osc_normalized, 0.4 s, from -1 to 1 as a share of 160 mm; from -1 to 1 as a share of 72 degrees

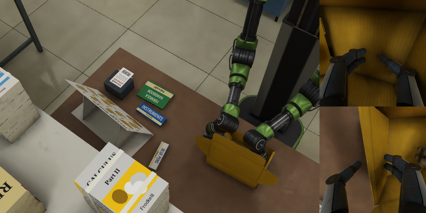R 544 -70 49, -1 19 -98, -10 98 19, 50, tips 0 -34 146, 12 33 147, -12 34 146. L 529 103 25, 3 -24 -97, -11 96 -24, 29, tips 0 23 145, 12 -22 146, -12 -23 146. Base. Camera 1323 248 1730, -40 -34 -85, -61 79 -3

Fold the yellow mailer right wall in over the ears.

[0.002, 0.000, -0.002, 0.000, 0.000, 0.000, 0.23, 0.000, 0.015, 0.000, 0.000, 0.000, 0.000, 0.000, -0.003, 0.006, 0.000, 0.000, 0.000, 0.000, 0.000, 0.000, 0.15, 0.000, 0.009, 0.000, 0.000, 0.000, 0.000, 0.000, 0.000, 0.000, 0.000, 0.000, 0.000]
